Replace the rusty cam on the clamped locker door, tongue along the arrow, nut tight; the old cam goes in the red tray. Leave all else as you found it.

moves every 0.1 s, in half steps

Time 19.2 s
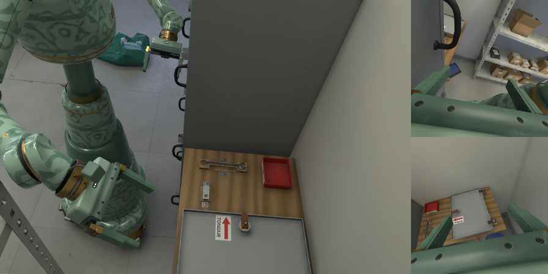C550 R484649321581557486486496401109e390631380 L478704492488544411401489508110e439638578

hold
Re491490495
Re479474484
Re472464480
R497498500e472460477
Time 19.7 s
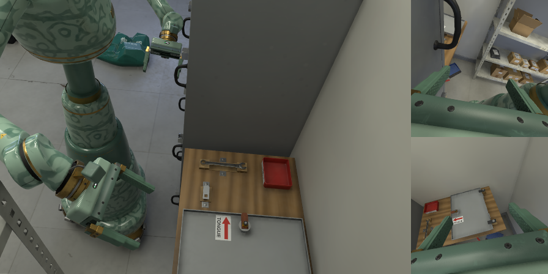C550 R484649321581557486486495401109e387627377 L478704491488544411401489508110e439638578

R501500514507498495500e478474488 L495512512503492500500
R505500534517496491500 L489532527508482500500
R510494563529492483500 L476558548513466501500
R516488593543488474500 L464582567516448501500
R518474608551484468500 L454594577518440500500
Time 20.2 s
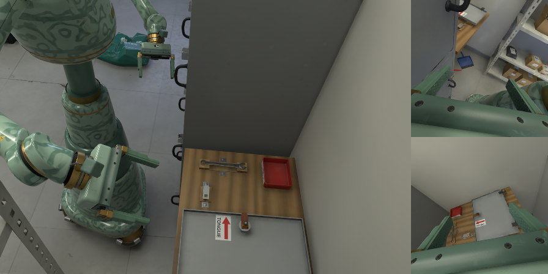C550 R487648337589545505494523403109e383627380 L472718503514553417403490477110e425642584

R516460614552480463500 L452596580523438502500
R512450608549478461500 L452598583526440502500
R508444599546478461500e514544556 L453598584527442500500
R498434595545476460500e517544559 L453598587533446500500
R486422593544474454500 L455594589537450501500
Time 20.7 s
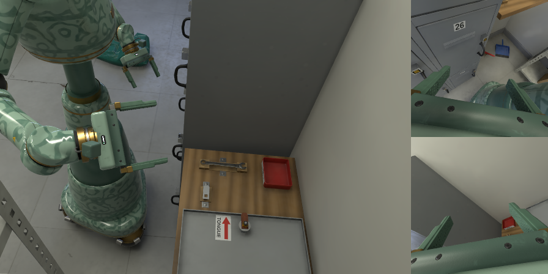C550 R488632365594501535528559424109e385639395 L460744526550571450428502430110e397648579

R473412586544474451500 L453584582537456501500
R463408577543476450500 L448574572537462504500
R447402565544476448500 L449558554531472507500
R429396555547476448500 L459540533522482506500
R424396528550480456500 L474524517513490504500
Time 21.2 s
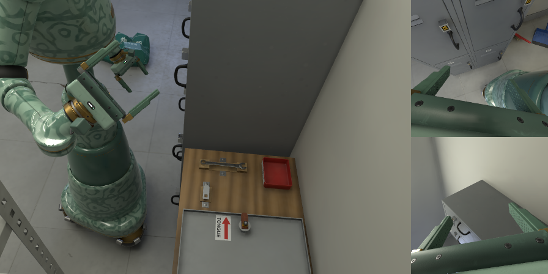C550 R476609382575449543566561457109e389647414 L449759540557581483447520417110e382652556

R430404494554486470500 L486512504
R453424463556490489500
R486450441551494506500
R513470426552498517500
R530482419552500523500
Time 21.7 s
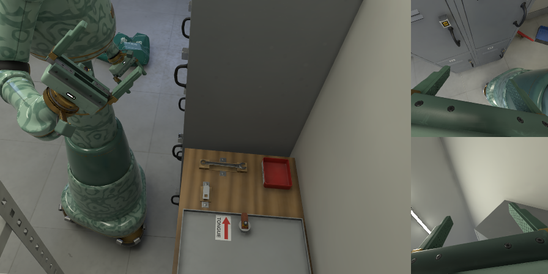C550 R469591370571430513570571498109e388648420 L447760541556581486449521417110e382652552

R541494419552500523500
R546506423553500521500
R550518424556500521500
R554530425562500521500
R559542429566500519500
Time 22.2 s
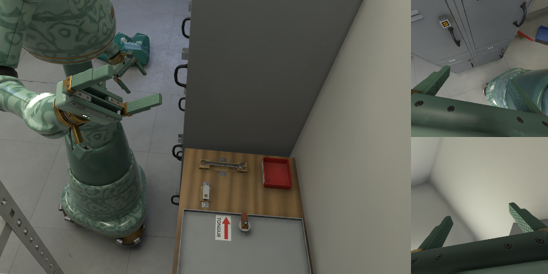C550 R480594351581444484558574534109e385644408 L447760541556581486449521417110e382652552

R561554436566502519500
R561566447567504518500
R560578457570504518500
R558588469570504518500
R556594480566506517500
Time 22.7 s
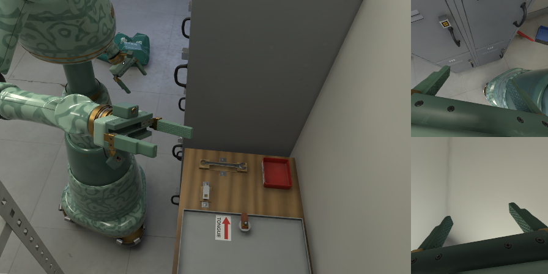C550 R498615337587481455549543576109e386639394 L447760541556581486449521417110e382652552

R552602493565508518500
R550608507566508519500
R545610519566510519500e537504480
R541608532563510519500
R535608542559512521500
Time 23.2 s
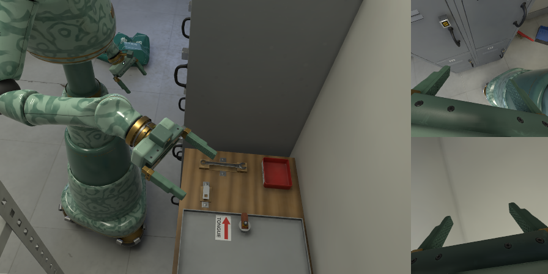C550 R511644342582525448553500585109e395640389 L447760541556581486449521417110e382652552

R530606554558512523500
R526608569557514527500
R523610585558516531500
R517604594557516533500e566530549
R511590599551514533500e563524552
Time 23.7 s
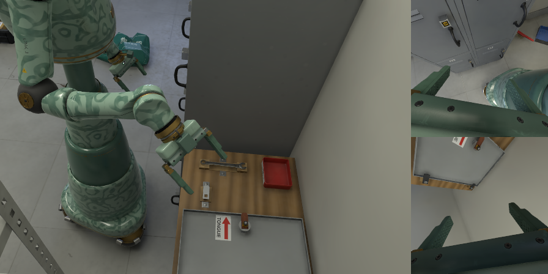C550 R517671361565565461567475570109e412649400 L447760541556581486449521417110e382652551

R502578605546514536500e567524563 L500498500
R499570615544516540500e576520577
R496554621540516542500
R493538621536516544500
R490520615531516547500
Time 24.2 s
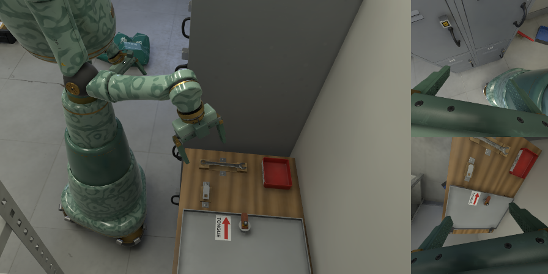C550 R516689395528595489587480546109e432653421 L447760541556581486449521417110e382652552

R489500611525514547500e588480599 L500500500
R490486591518510540500e573474580
R492480563511508529500e555474561
R495484533505506518500
R496494510
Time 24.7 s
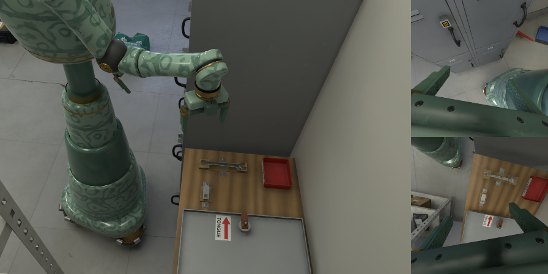C550 R515686414501600500593499538109e449648441 L448760541556581486449521417110e382652552

hold
R499500499
hold
Re497502489
Re492508474 Le500500506
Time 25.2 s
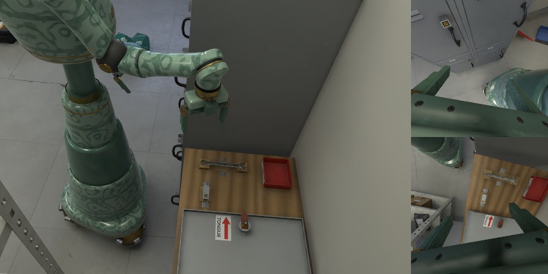C550 R515686414500600500593500537109e449648440 L447760541556581486449521417110e382652552

Re490510464
R499502499e491508468
Re496502483
hold
hold
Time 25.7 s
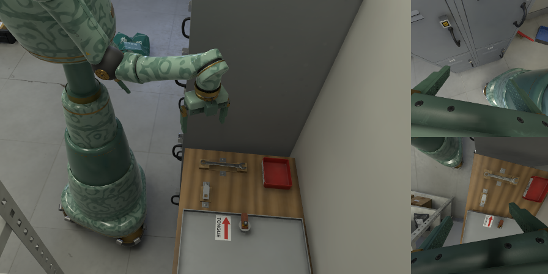C550 R515687414500600500593500537109e447649434 L447760541556581486449521417110e382652552

hold
hold
B500498500
B502492502
B505483505
B507474507
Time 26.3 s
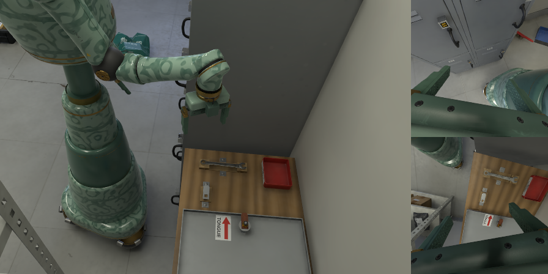C550 R516686413500600499593500538109e449649431 L448760539557581486449521417110e383652548

B509465509
B511458511
B512453513
B513449514
B514447514
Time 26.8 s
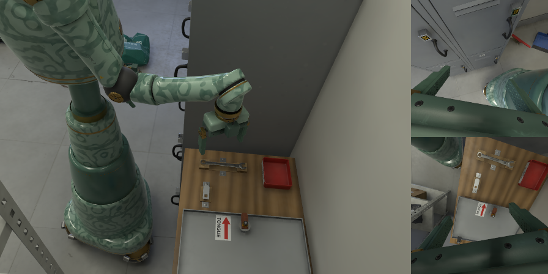C550 R528686396500600500591500541109e461649411 L455760520557581489453521415110e390652525

B514447514
B514449513
B513452513
B511457512
B510463510
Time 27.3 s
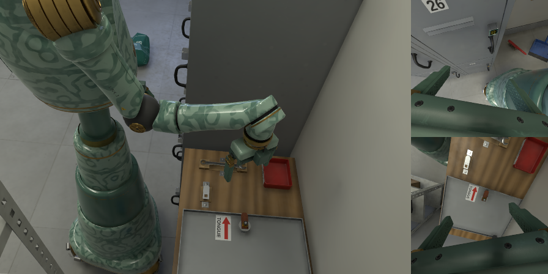C550 R544687376500600500589500546109e476649388 L465760496557581492457521412110e399652499

B508471507
B505480505
R498498504500500500500 L498500504500500500500 B502489503
hold
R495496504
